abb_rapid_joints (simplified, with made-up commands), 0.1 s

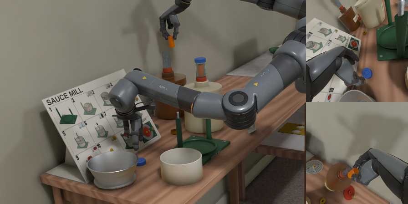R joints 99 42 -67 61 -106 80 -137, 691 -35 348, -1 1 -100, 100 -4 -2, 15, tips 16 27 123, 25 61 125, 6 58 124, -13 42 57. L joints 20 61 -2 82 92 -84 -57, 558 447 82, 0 1 -100, -51 86 1, 57, tips 17 -10 124, 27 -83 125, 6 -84 124, -13 -40 67. Torso joints 617. Camera -325 1615 660, 54 -79 -29, -84 -54 -9
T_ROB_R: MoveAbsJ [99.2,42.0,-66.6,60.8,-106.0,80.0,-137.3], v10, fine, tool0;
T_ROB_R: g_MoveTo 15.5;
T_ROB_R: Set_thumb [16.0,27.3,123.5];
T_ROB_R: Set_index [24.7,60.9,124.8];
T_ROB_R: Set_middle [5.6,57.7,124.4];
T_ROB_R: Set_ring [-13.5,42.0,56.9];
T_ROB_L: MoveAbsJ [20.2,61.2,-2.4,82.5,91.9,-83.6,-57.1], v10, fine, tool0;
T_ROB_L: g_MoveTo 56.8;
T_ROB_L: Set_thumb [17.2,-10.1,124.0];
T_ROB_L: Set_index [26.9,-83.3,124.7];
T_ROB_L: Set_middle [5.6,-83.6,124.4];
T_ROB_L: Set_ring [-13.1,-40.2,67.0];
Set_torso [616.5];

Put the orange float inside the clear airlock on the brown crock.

T_ROB_R: MoveAbsJ [100.7,38.2,-67.2,53.3,-107.3,79.0,-138.3], v300, fine, tool0;
T_ROB_R: g_MoveTo 0.8;
T_ROB_R: Set_thumb [17.6,40.5,120.4];
T_ROB_R: Set_index [23.8,52.5,122.1];
T_ROB_R: Set_middle [5.6,52.0,121.7];
T_ROB_R: Set_ring [-13.3,41.3,57.6];
T_ROB_L: MoveAbsJ [20.1,61.3,-2.4,82.7,91.9,-83.6,-57.0], v10, fine, tool0;
T_ROB_L: g_MoveTo 57.2;
T_ROB_L: Set_thumb [17.3,-9.8,124.0];
T_ROB_L: Set_index [26.8,-83.5,124.7];
T_ROB_L: Set_middle [5.6,-83.5,124.8];
T_ROB_L: Set_ring [-13.2,-40.2,66.4];
